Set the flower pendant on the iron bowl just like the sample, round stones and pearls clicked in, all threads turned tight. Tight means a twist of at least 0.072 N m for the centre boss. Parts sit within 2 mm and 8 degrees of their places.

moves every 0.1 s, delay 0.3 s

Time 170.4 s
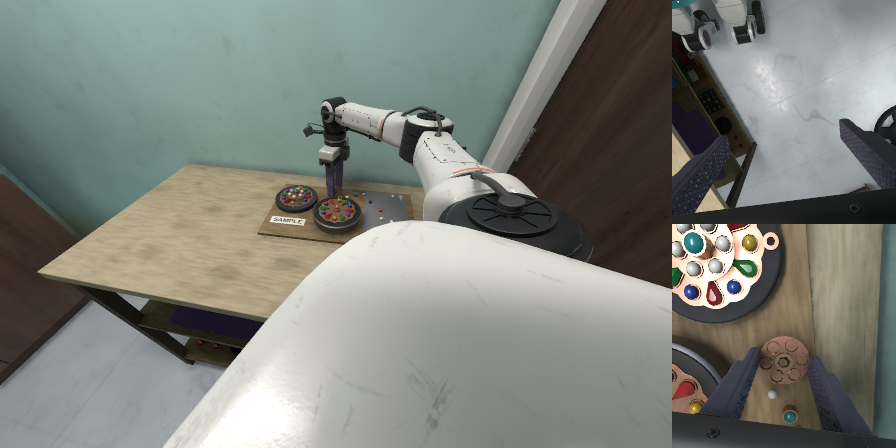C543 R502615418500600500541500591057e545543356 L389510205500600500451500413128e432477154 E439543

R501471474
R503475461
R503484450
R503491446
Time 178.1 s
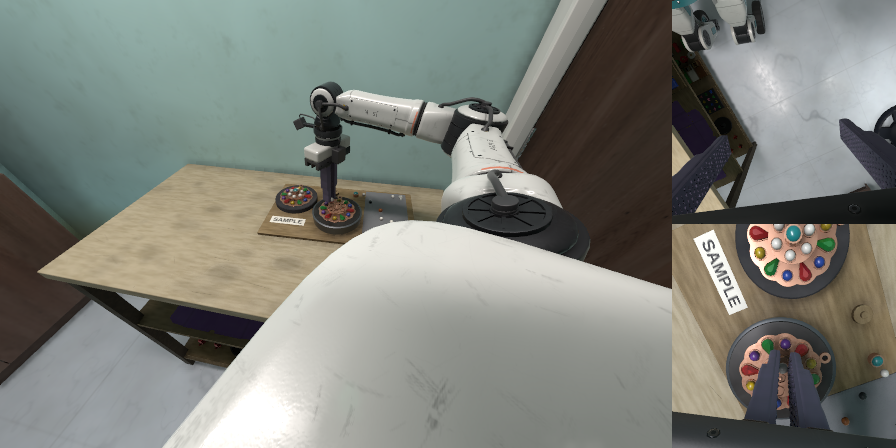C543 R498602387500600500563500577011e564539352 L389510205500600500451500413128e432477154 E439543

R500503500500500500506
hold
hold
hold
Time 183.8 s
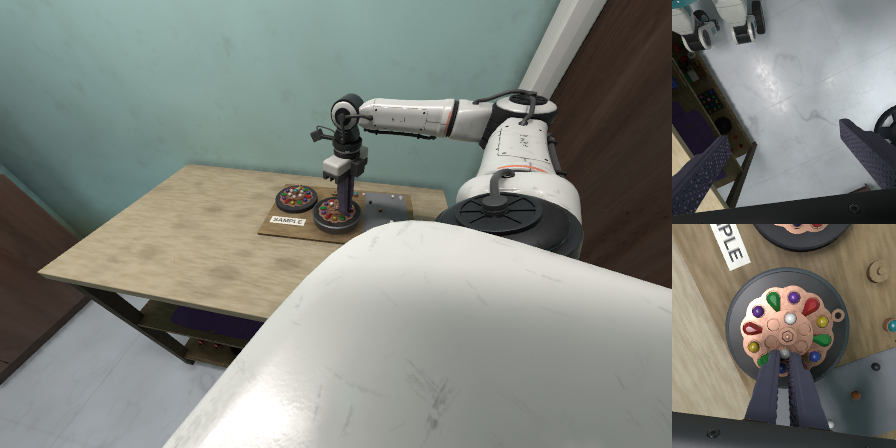C543 R509605378500600500562500578011e577534345 L389510205500600500451500413128e432477154 E439543

hold
R500494500
R502489500500499500503
R514492500500497500500
R529499500500494500500e520493486
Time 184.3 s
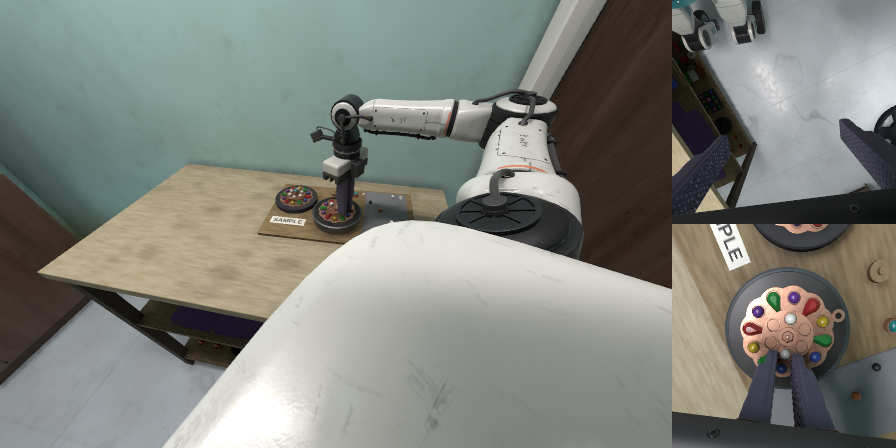C543 R509604378500600500562500578017e577534345 L389510205500600500451500413128e432477154 E439543

R544505499500491500500e529489477
R554510499500489500500e533484470
R559515499500488500500e532485467
R556518499500488500500e526489470
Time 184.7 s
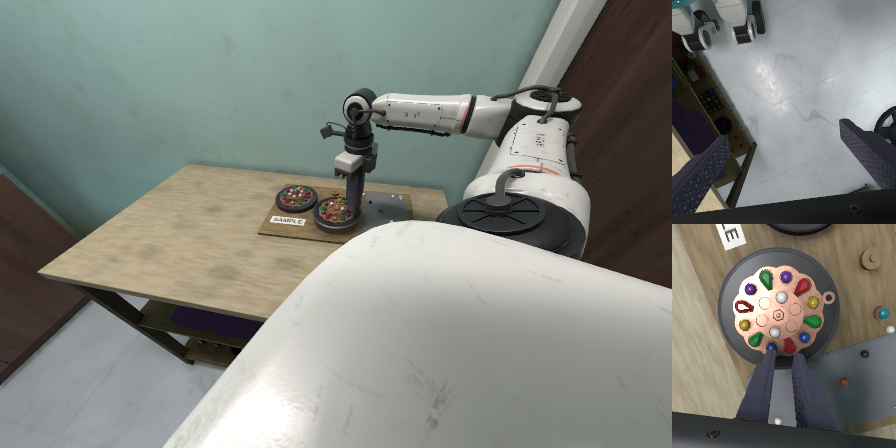C543 R521603378500600500555500584020e585530339 L389510205500600500451500413128e432477154 E439543

R543516499500490500500
R528511500500494500500
R513506500
R504502500500499499500
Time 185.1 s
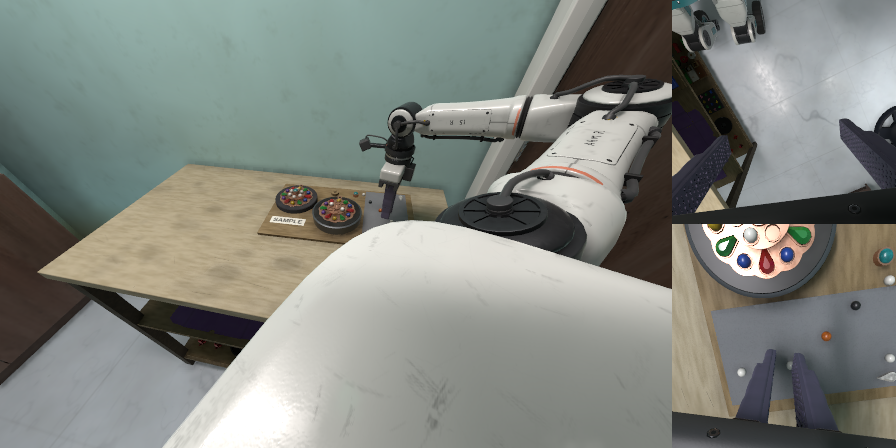C543 R544610377500600500540500592020e597525326 L389510205500600500450500413128e432477154 E439543

hold
hold
R500505500
R500510501
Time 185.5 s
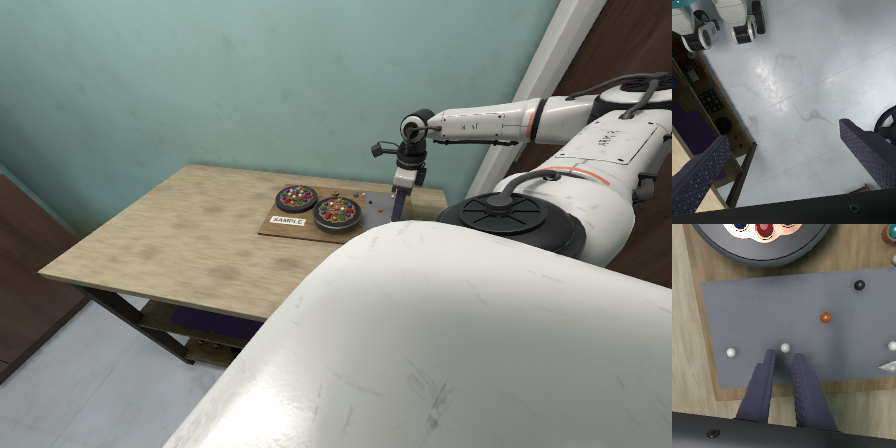C543 R548612377500600500537500593020e598524324 L389510205500600500451500413128e432477154 E439543

R500511501
R499509500
R499506499
R500503500500500500488
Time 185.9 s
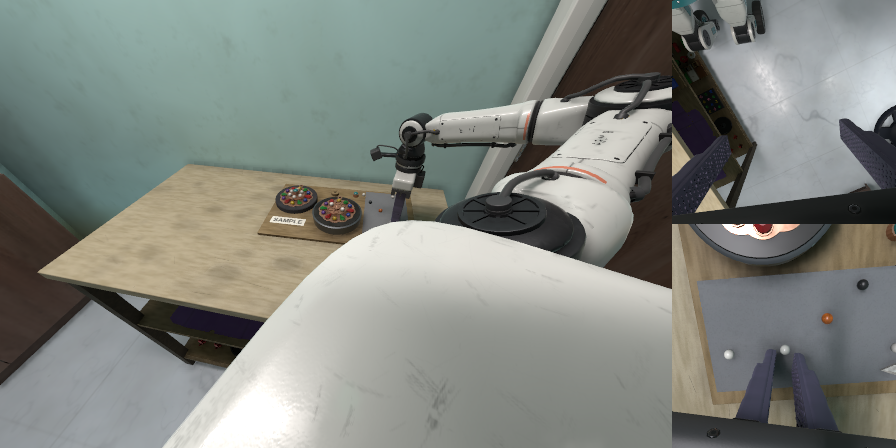C543 R548615377500600500537500593020e597525326 L389510205500600500451500413128e432477154 E439543

hold
hold
hold
hold
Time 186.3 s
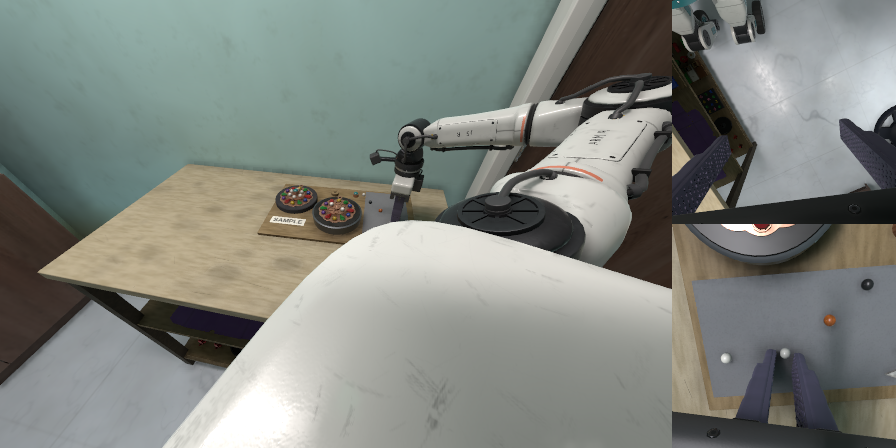C543 R548617377500600500537500593020e597525326 L389510205500600500451500413128e432477154 E439543

hold
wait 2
R500492500
R497485500500499500500
R486483502500492500500
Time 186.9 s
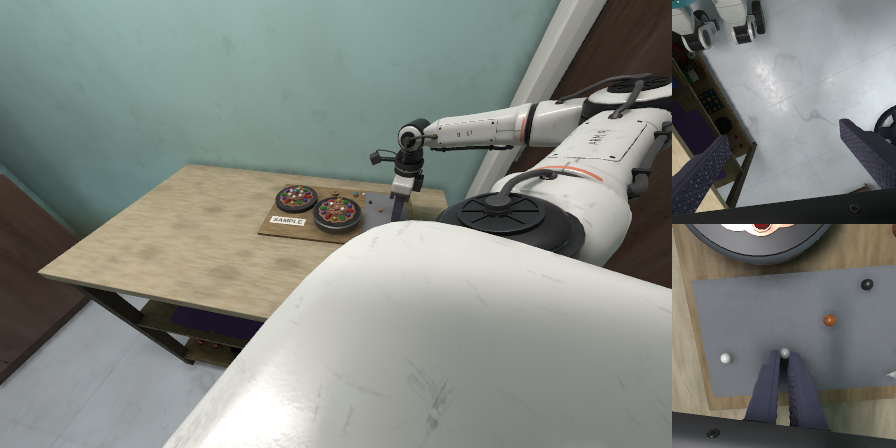C543 R548617377500600500537500593011e597525326 L389510205500600500451500413128e432477154 E439543

R472483506500484500500
R458482509500476500500e480512525
R448481511500469500500e472518532
R443483512500467500500
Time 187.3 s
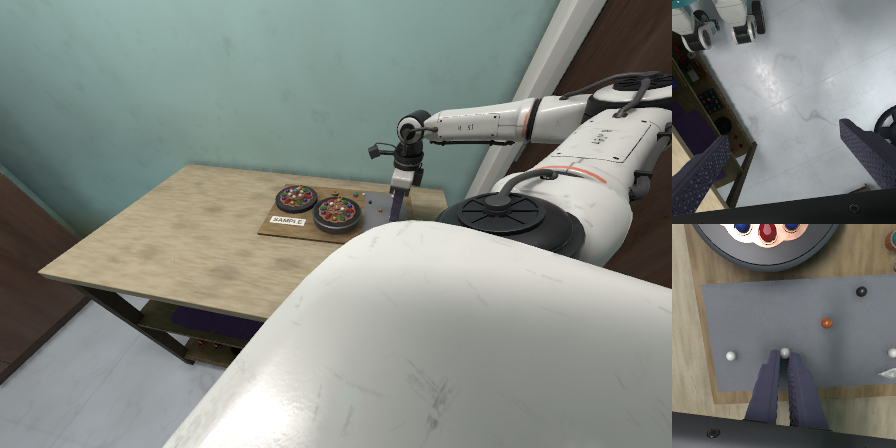C543 R543610378500600500529500596011e595525329 L389510205500600500451500413128e432477154 E439543

R445487511500468500500
R458493509500476500500
R473496506500485500500
R488498503500493500500
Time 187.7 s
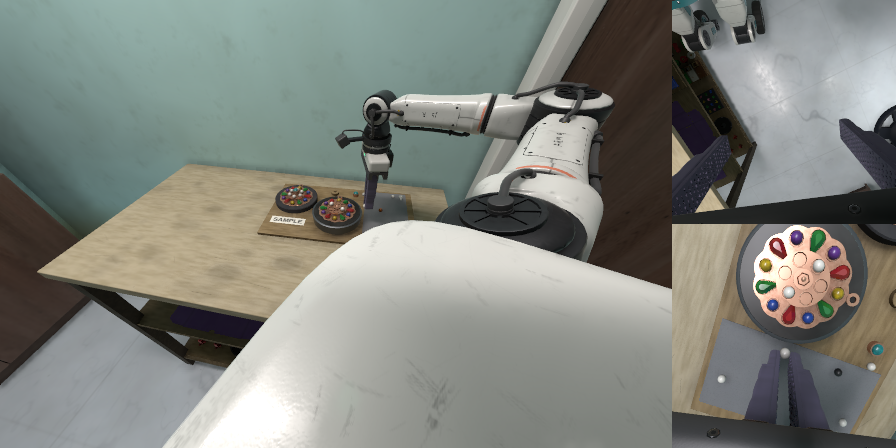C543 R520602383500600500483500599011e581532343 L389509205500600500450500413128e432477154 E439543

hold
R500500500501500501500
hold
R500500500500500500500
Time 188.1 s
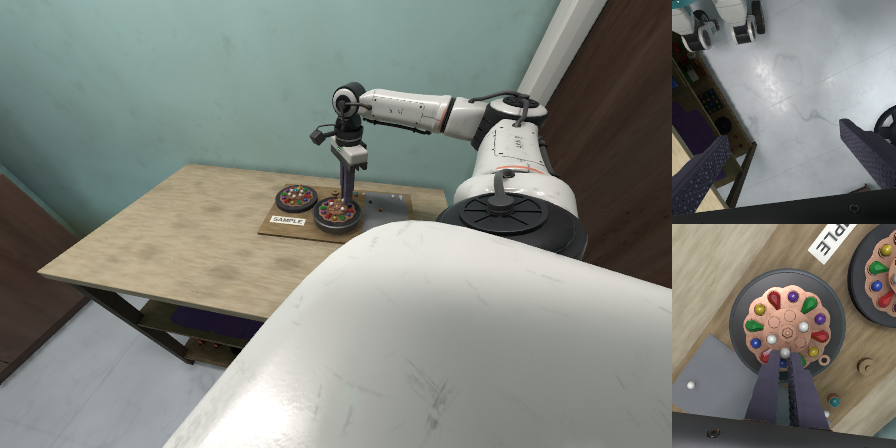C543 R510601385501600500463501593011e574535347 L389509205500600500451500413128e432477154 E439543

hold
R500500500
R500501500
R500504500
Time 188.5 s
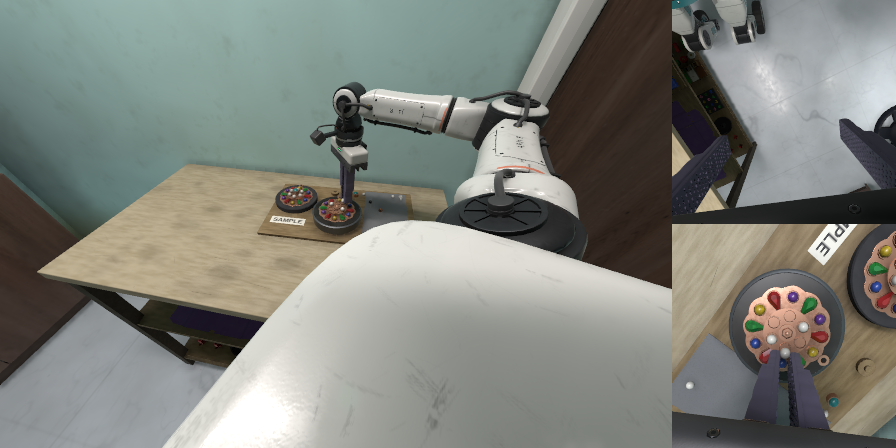C543 R510601385500600500463500593011e575535347 L389509205500600500451500413128e432477154 E439543

R501508500
R501509500
R500507500
R500504500
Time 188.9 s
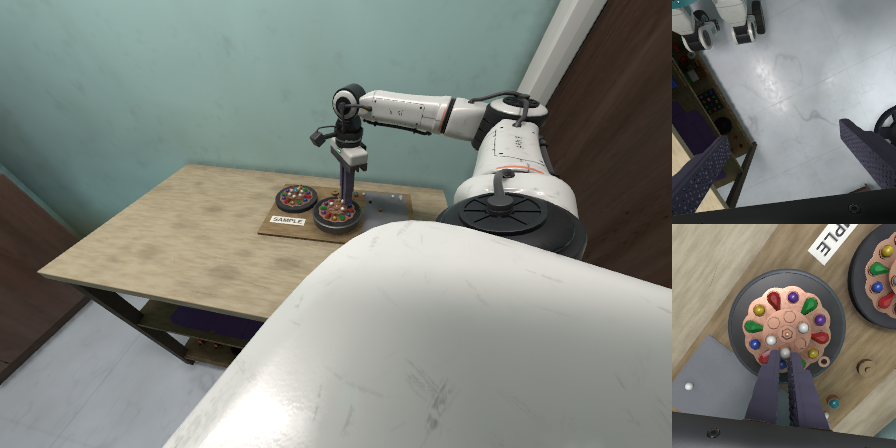C543 R510603385500600500463500593011e575535347 L389509205500600500451500413128e432477154 E439543

R500502500500500500506
hold
hold
hold
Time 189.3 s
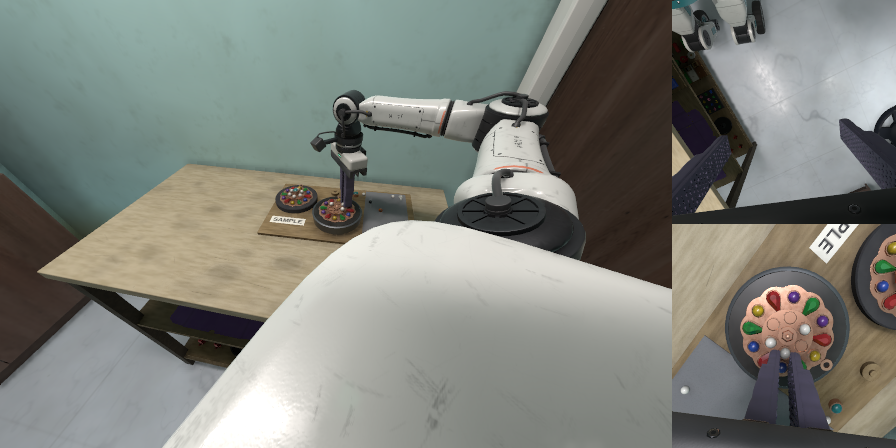C543 R510605385500600500463500593011e575535347 L389509205500600500451500413128e432477154 E439543

hold
hold
R500494500
R502488501500500500503
R511491507500499500500
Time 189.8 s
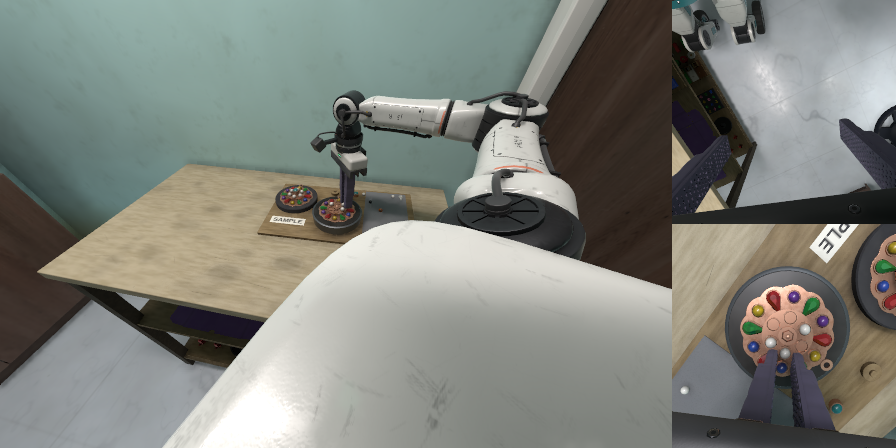C543 R510605385500600500463500593017e575535347 L389509205500600500451500413128e432477154 E439543

R522498514500498500500
R534503521500497500500
R543505526500497500500
R546508529500497500500
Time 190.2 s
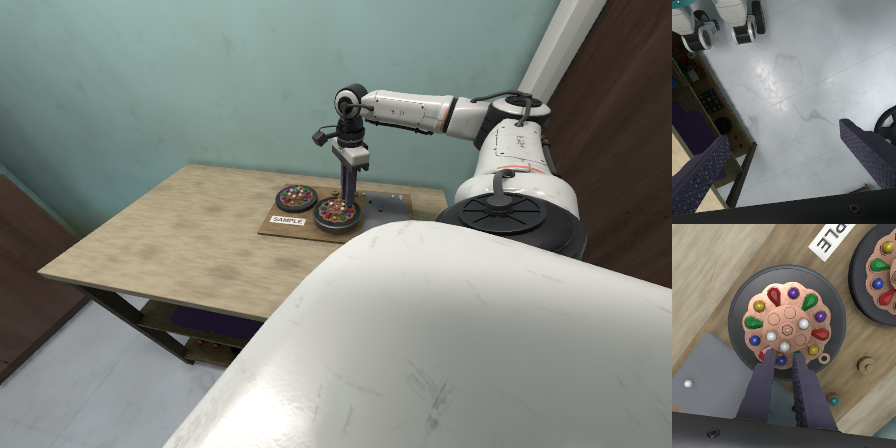C543 R514601388500600500462500593020e577534345 L389510205500600500451500413128e432477154 E439543

R546511529500496500500
R546514529500496500500e504502498
R544516527501497499500
R533514521501497499500
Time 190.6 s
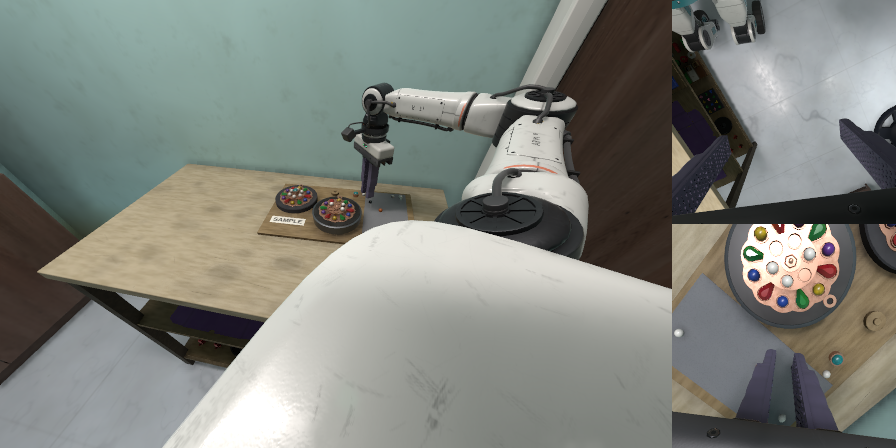C543 R533604399500600500458500591020e582531342 L389509205500600500451500413128e432477154 E439543

R521510514
R510505507
hold
hold
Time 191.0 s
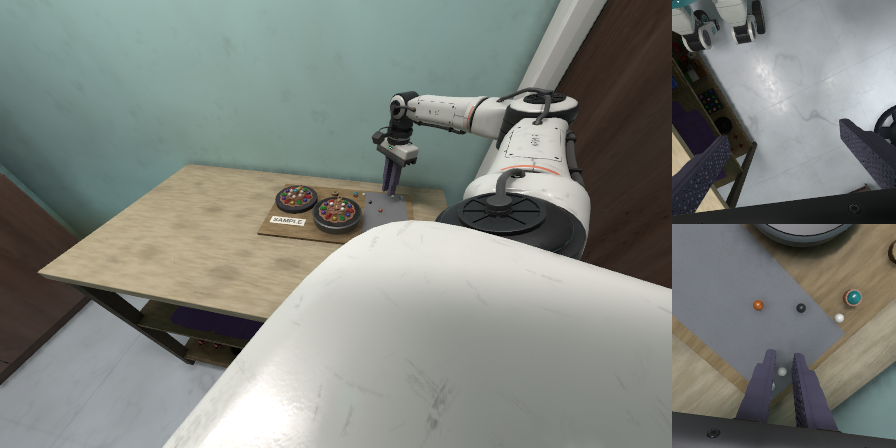C543 R549611409500600499453500588020e581533342 L389510205500600500451500413128e432477154 E439543

hold
R500505499
R500510499
R499511499
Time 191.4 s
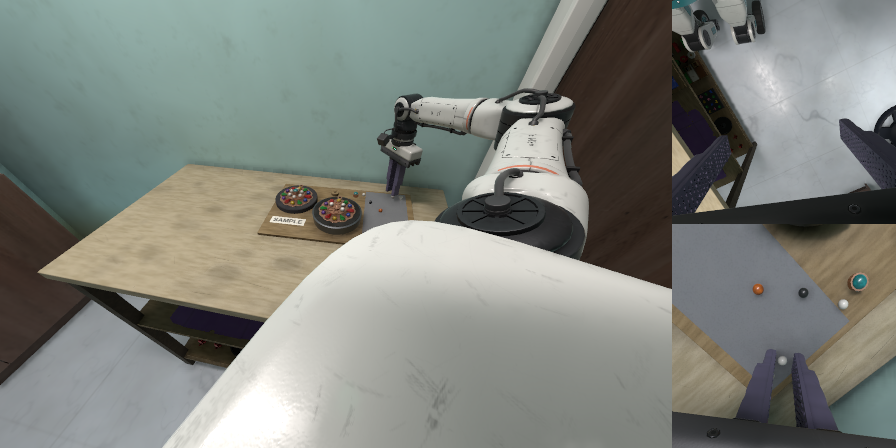C543 R551612410500600500453500588020e581533343 L389510205500600500451500413128e432477154 E439543

R499510500
R500506500
R500503500500500500489
hold
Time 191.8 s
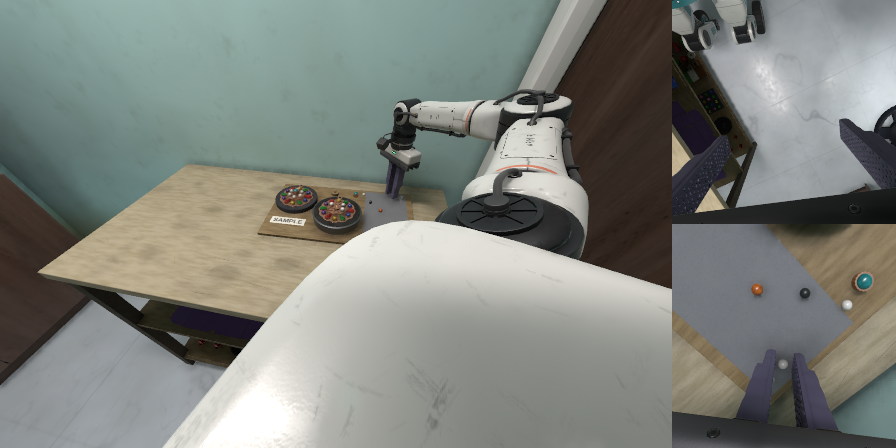C543 R551616410500600500453500588020e581533343 L389510205500600500451500413128e432477154 E439543

hold
hold
hold
hold
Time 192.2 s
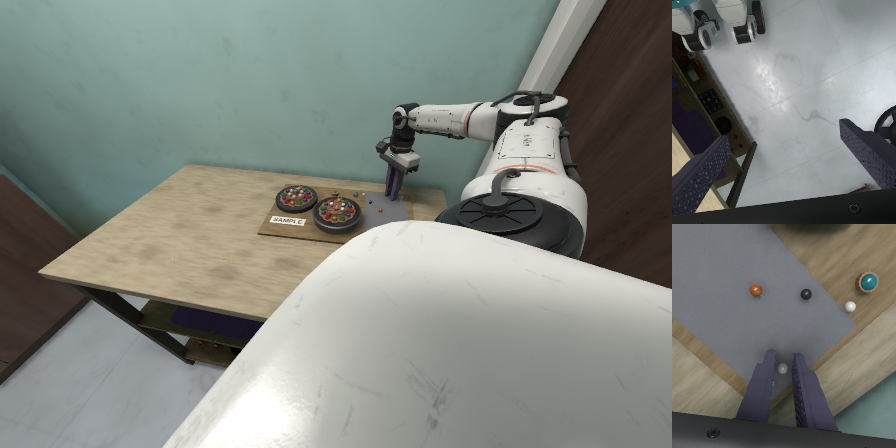C543 R551617410500600500453500588011e580533343 L389510205500600500451500413128e432477154 E439543

R500500500500500500497
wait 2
R500492500
R498485499
R489485493
R476487486500501500500
R463486480500502500500
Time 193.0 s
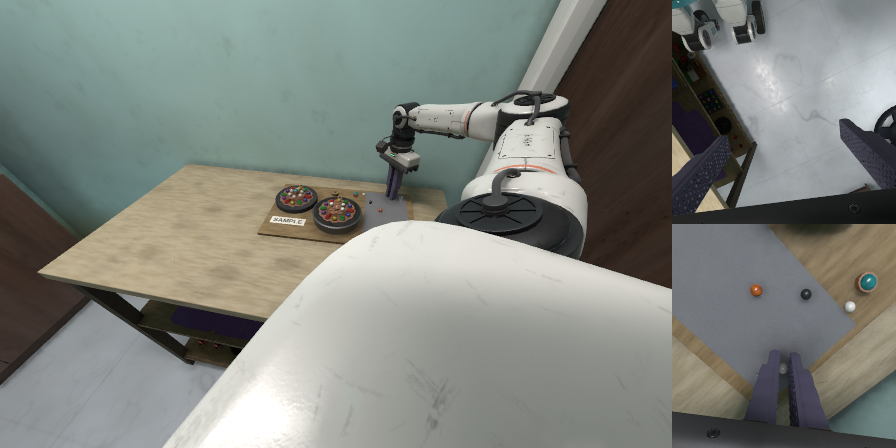C543 R551614410500600500453500588011e581533342 L389510205500600500451500413128e432477154 E439543

R454485475500503500500
R451486472500503500500
R451487472499503500500
R451488472499503501500
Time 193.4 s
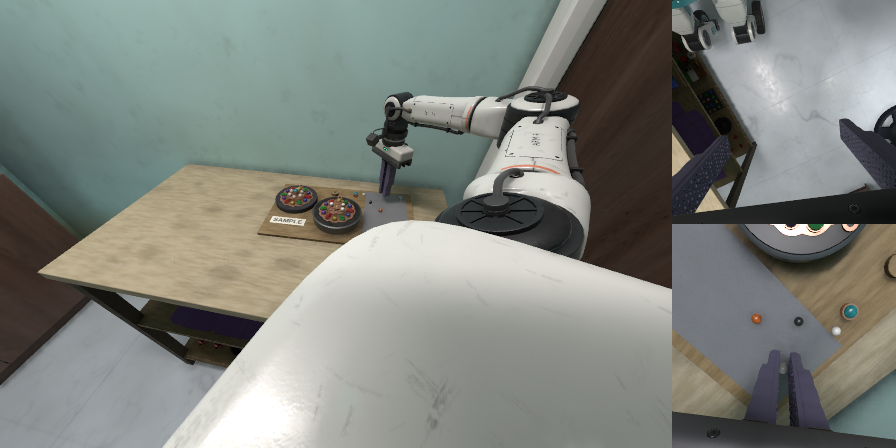C543 R538608403500600500455500589011e581532342 L389510205500600500451500413128e432477154 E439543

R451490473500503501500
R451494473500503500500
R453497473499503500500
R464500480
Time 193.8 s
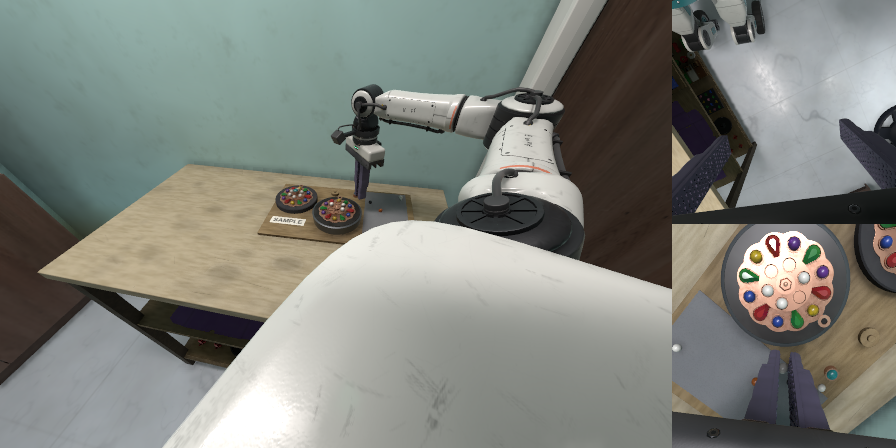C543 R516602391500600501459499591011e575534346 L389510205500600500451500413128e432477154 E439543

R477500487
R489500493500501501500
hold
hold
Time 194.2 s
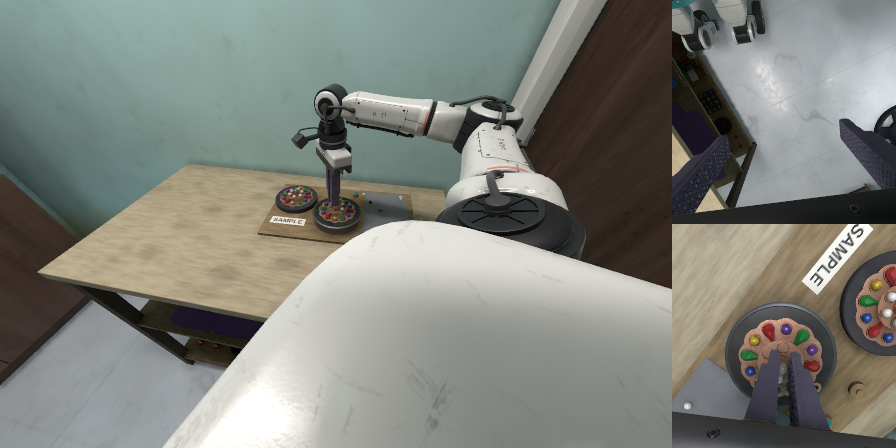C543 R498601381501600500463500593011e566538351 L389510205500600500451500413128e432477154 E439543

hold
hold
R500504501
R500508501
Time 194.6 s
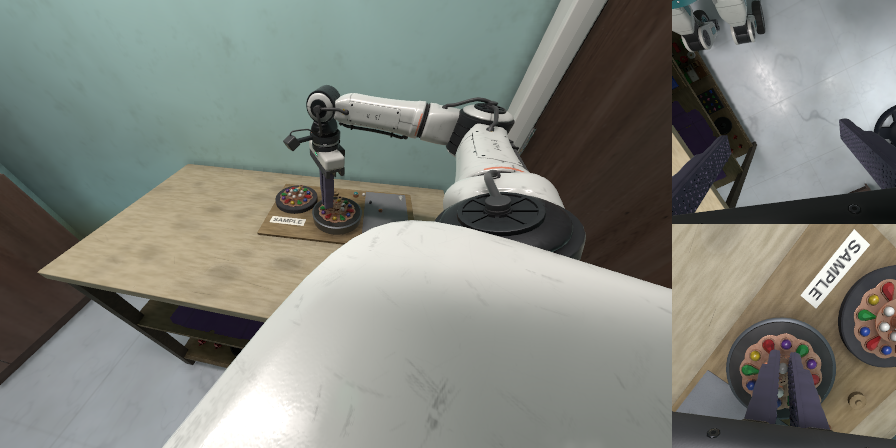C543 R497601380500600500463500593011e566538351 L389510205500600500451500413128e432477154 E439543

R500509500
R500507500
R500504500
R500502500500499500506
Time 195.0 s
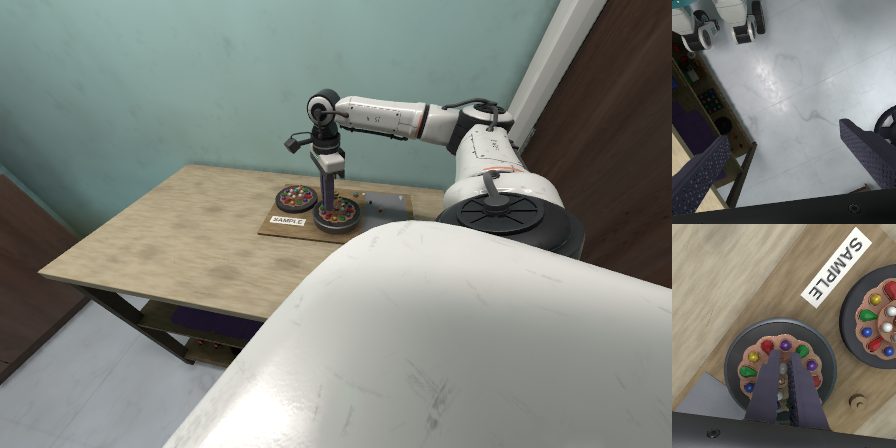C543 R496604380500600500463500593011e566539351 L389510205500600500451500413128e432477154 E439543

hold
hold
hold
hold
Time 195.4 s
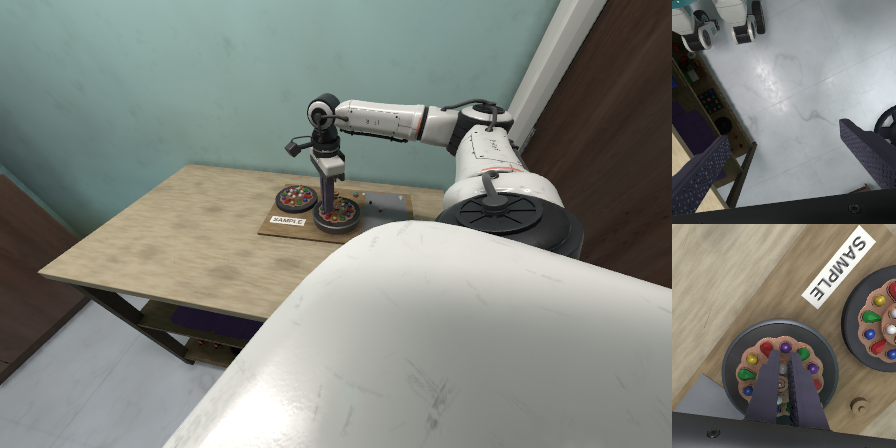C543 R497605380500600500463500593011e566539351 L389510205500600500451500413128e432477154 E439543

hold
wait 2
R500494500
R501489502500500500503
R509491510500495500500
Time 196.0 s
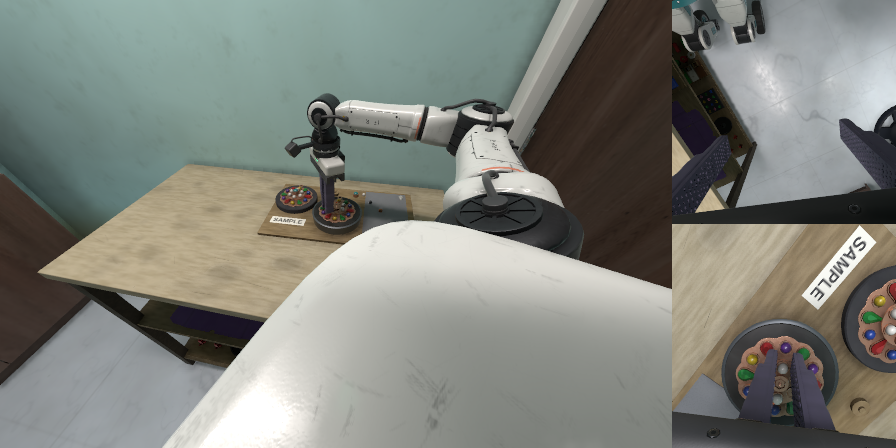C543 R497605380500600500463500593017e566539351 L389510205500600500451500413128e432477154 E439543

R518497521500490500500
R527502532500485500500
R533505539500481500500
R536508542500480500500
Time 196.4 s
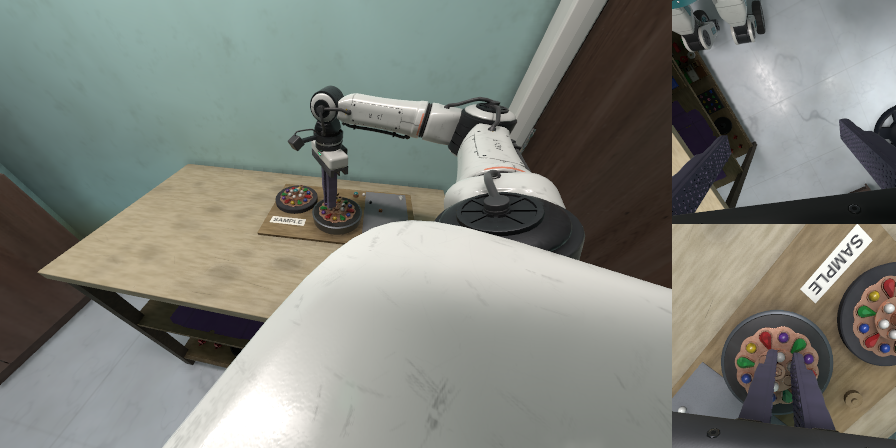C543 R501602385500600500456500590019e568538350 L389510205500600500451500413128e432477154 E439543

R537512542500479500500
R537516543501479499500
R535518541501480499500
R526515531501484500500
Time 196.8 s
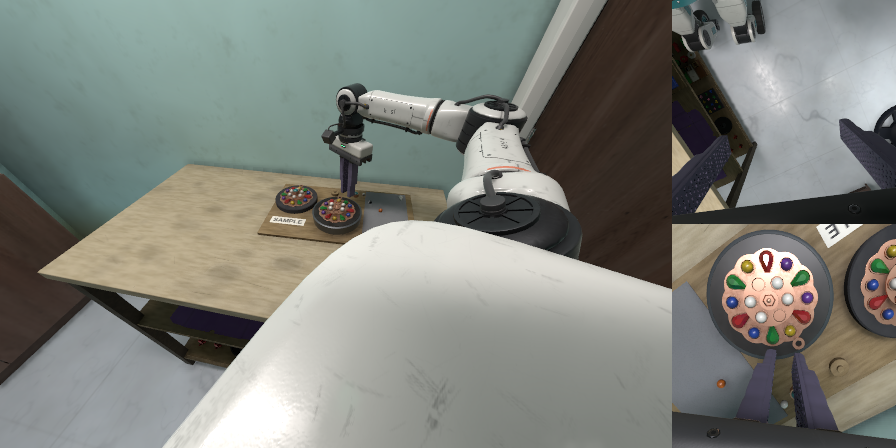C543 R516605403499600499431500572020e569537350 L389510205500600500451500413128e432477154 E439543

R516510520501489500500
R508505510
R502502503501499499500
hold
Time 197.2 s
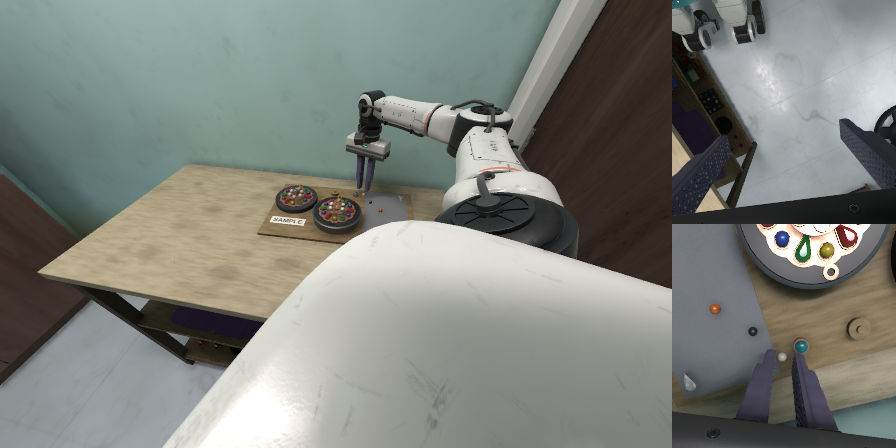C543 R528611416499600499416500554020e565540351 L389510205500600500451500413128e432477154 E439543

hold
R500506500
R500511501
R500511500
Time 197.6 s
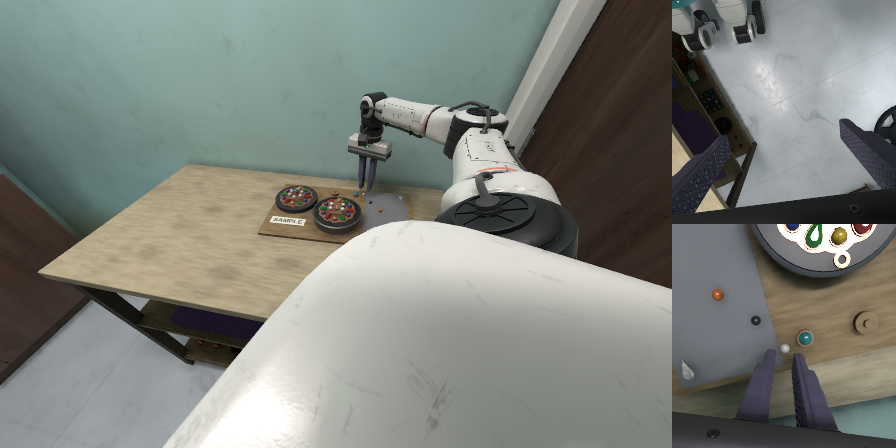C543 R529612417500600500415500553020e565540351 L389510205500600500451500413128e432477154 E439543

R500509500
R500506500
R500503500500500500489
hold
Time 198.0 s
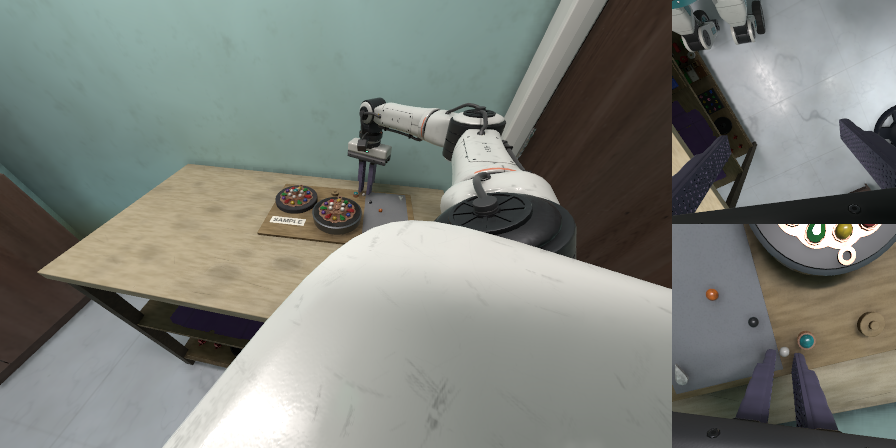C543 R529616417500600500415500553020e565541352 L389510205500600500451500413128e432477154 E439543

hold
hold
hold
hold
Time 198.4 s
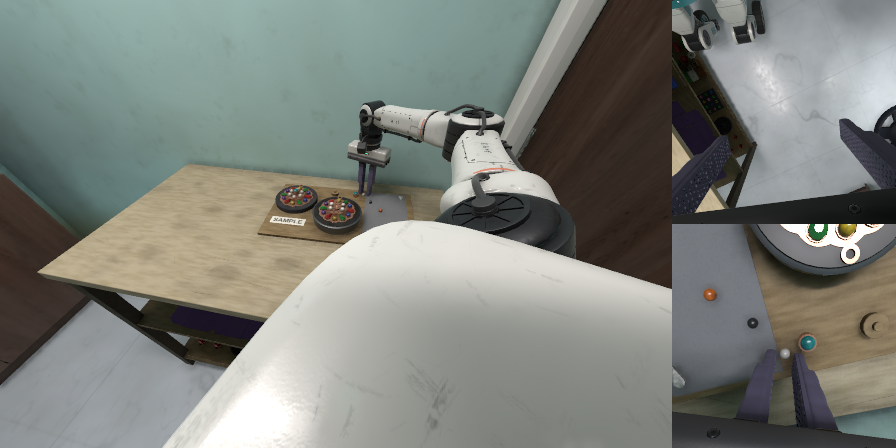C543 R529617417500600500415500553011e564541352 L389510205500600500451500413128e432477154 E439543

R500500500500500500497
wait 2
R500491500
R498483498500499500500
R491481490500496500500
R482483480500491500500
R473482469500487500500
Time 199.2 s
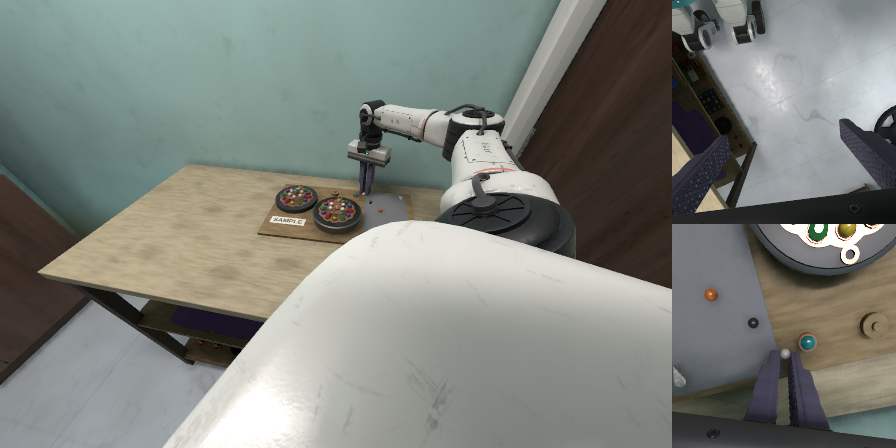C543 R529615417500600500415500553011e565540351 L389510205500600500451500413128e432477154 E439543

R466480462500484500500
R463483458499482500500
R464487460499482500500
R473492469499486500500
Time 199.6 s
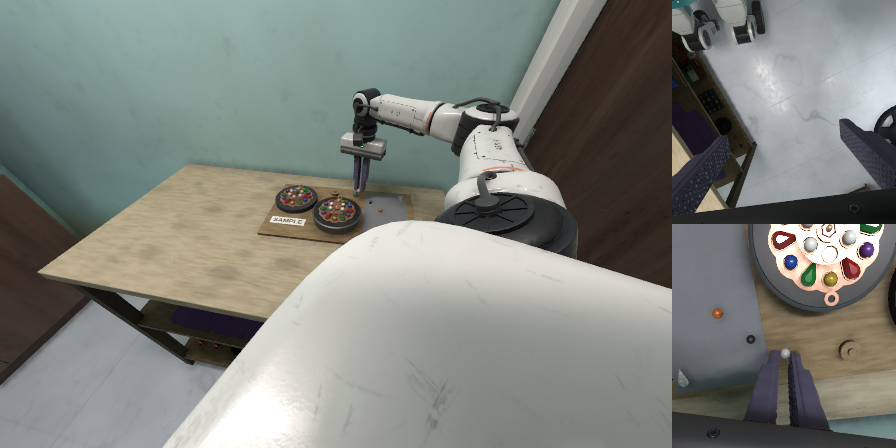C543 R519606407500600501408500539011e569537350 L389510205500600500451500413128e432477154 E439543

R482496480499492500500
R491499490499496501500
hold
hold
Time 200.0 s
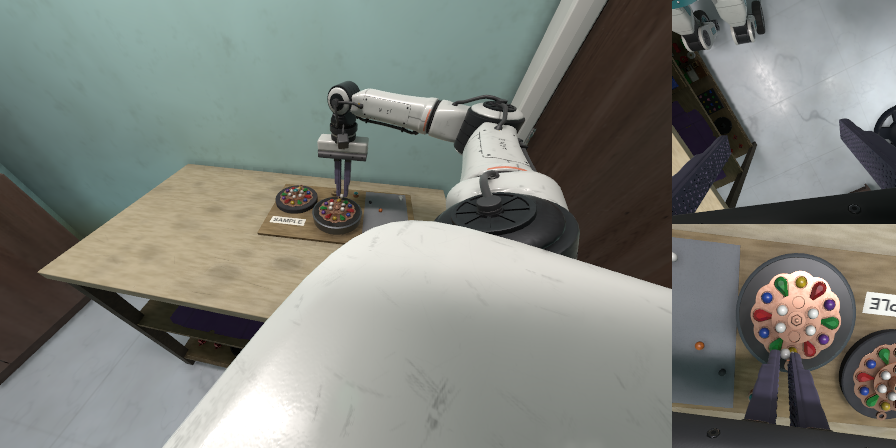C543 R506601391501600501401500516011e568538350 L389510205500600500451500413128e432477154 E439543

hold
R500505500
R500508500
R500508500
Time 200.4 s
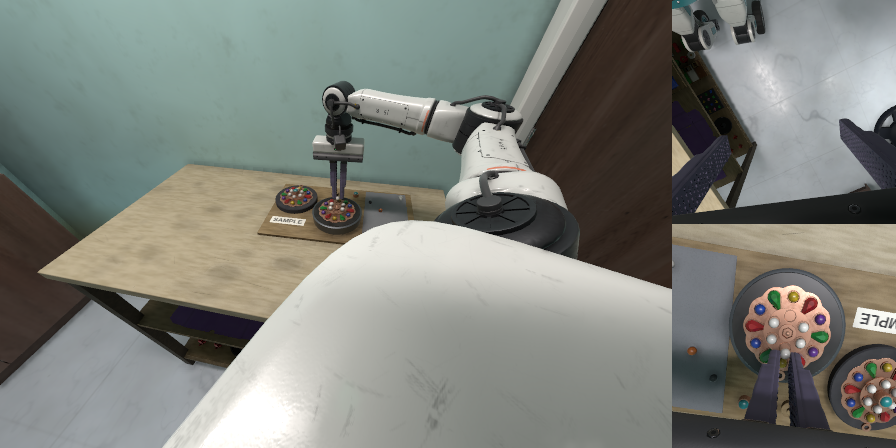C543 R505601390500600500401500514011e568538350 L389510205500600500451500413128e432477154 E439543

R500507500
R500504500
R500502500500500500506
hold
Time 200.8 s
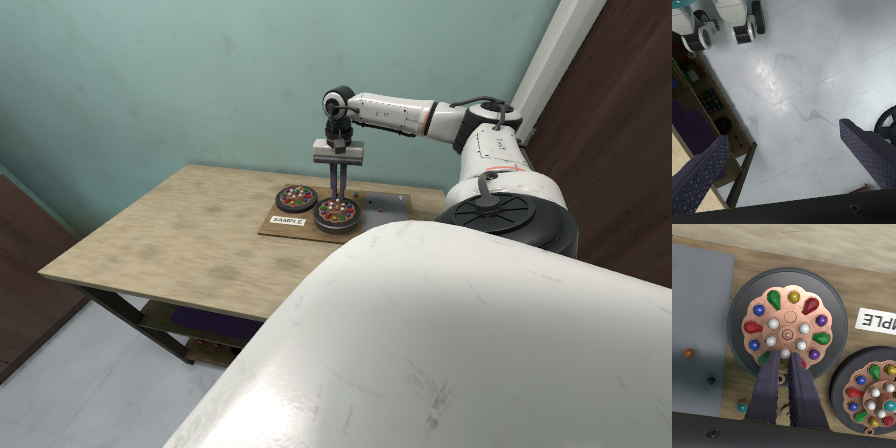C543 R505604390500600500401500514011e568538350 L389510205500600500451500413128e432477154 E439543

hold
hold
hold
hold
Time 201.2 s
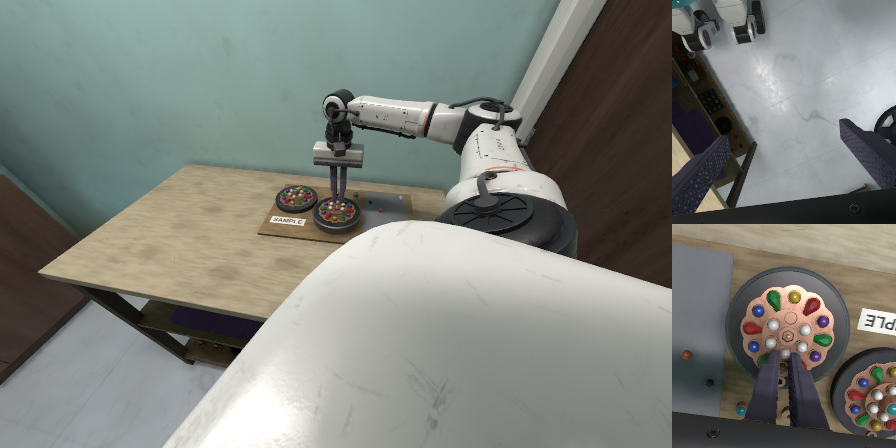C543 R505605390500600500401500514017e568538350 L389510205500600500451500413128e432477154 E439543

R500494500
R501488499500500500503
R510491491500501500500
R522498482
R533502474500501500500
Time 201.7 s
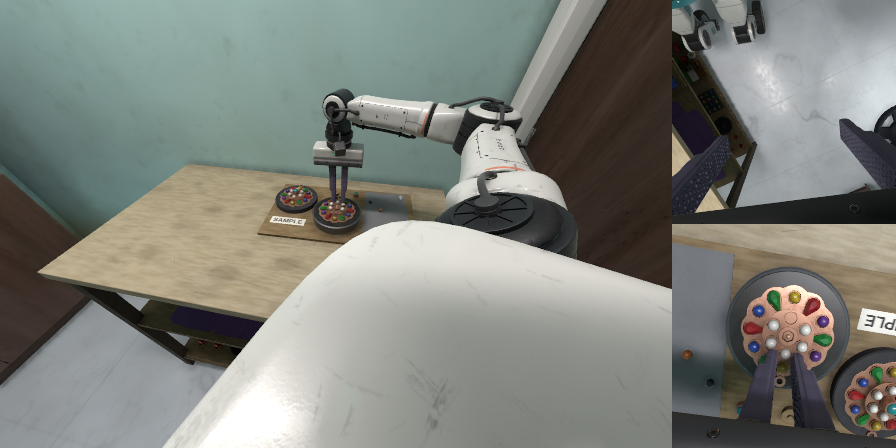C543 R505603390500600500401500514017e569537350 L389510205500600500451500413128e432477154 E439543

R540504468500502500500e539477472
R543508465499502500500e539479467
R543511465499502500500
R544514465499502500500
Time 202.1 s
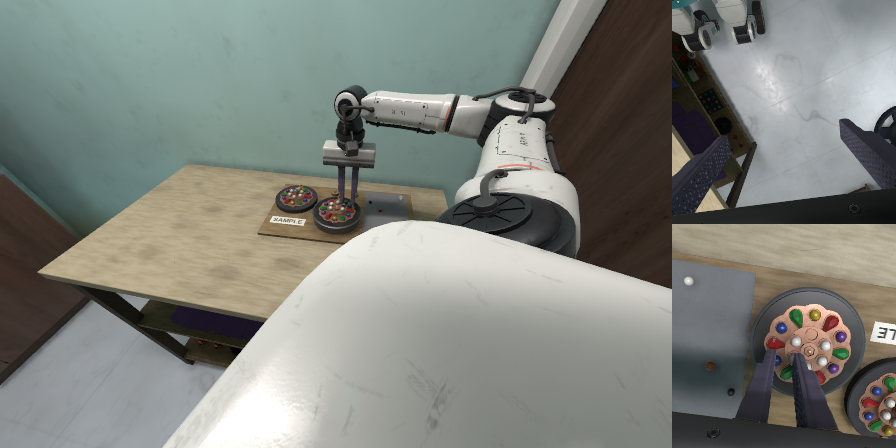C543 R516602381500600501401500516020e583529341 L389510205500600500451500413128e432477154 E439543

R542516466499502500500
R531514474499502500500
R520510484
R510505492
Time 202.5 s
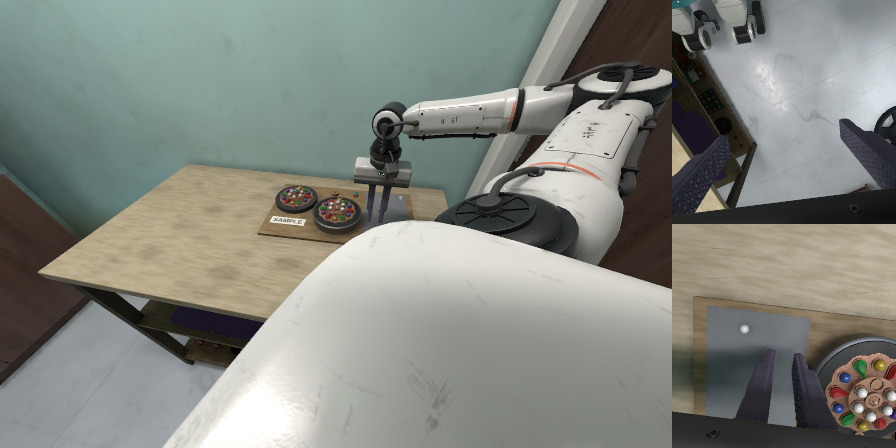C543 R535608365500600501402500519020e597519323 L389510205500600500451500413128e432477154 E439543

hold
R500500500
hold
R500501500
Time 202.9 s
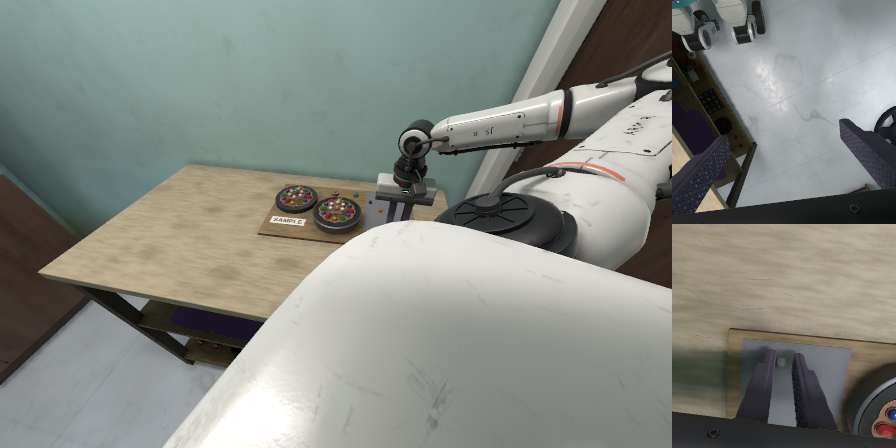C543 R543612359500600500402500521020e600516318 L389510205500600500451500413128e432477154 E439543

R500505501
R501510501
R500511501
R500510501e500505503
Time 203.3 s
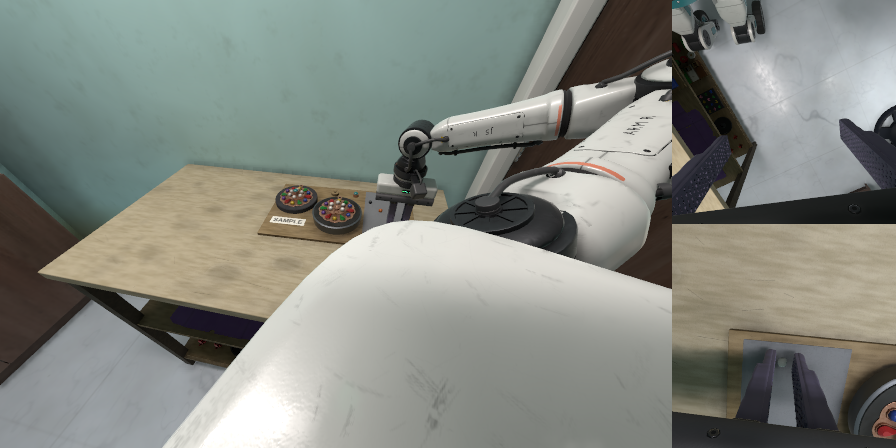C543 R543612359500600500402500520020e600517319 L389510205500600500451500413128e432477154 E439543

R500506501
R500503500500500500488
hold
hold
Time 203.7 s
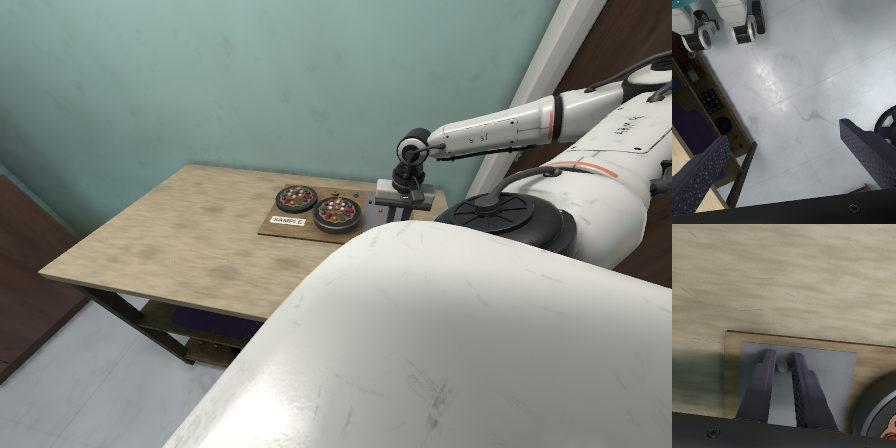C543 R543617359500600500402500520020e599518320 L389510205500600500451500413128e432477154 E439543

hold
hold
hold
hold
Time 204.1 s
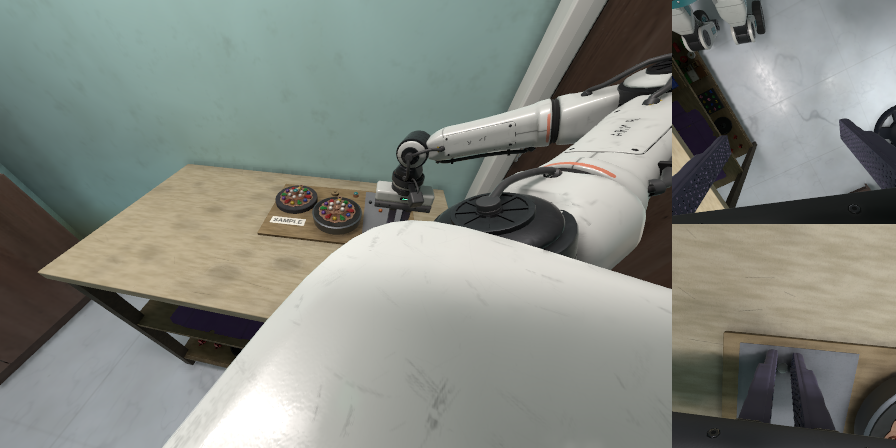C543 R543617359500600500402500520011e599518321 L389510205500600500451500413128e432477154 E439543

hold
R500492500
R498485501
R489484504
R478486509500499500500
R466485514
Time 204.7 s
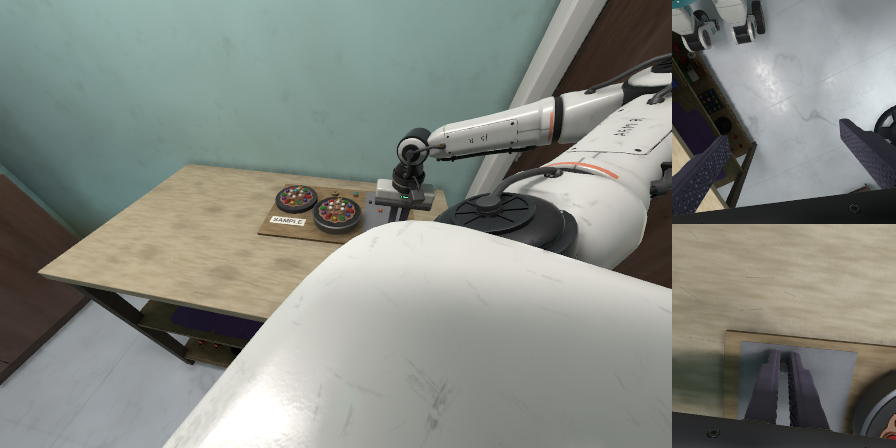C543 R542614359500600500402500520011e599518320 L389510205500600500451500413128e432477154 E439543

R457484516500498500500
R454485518500497500500
R454487518
R454490518501498500500
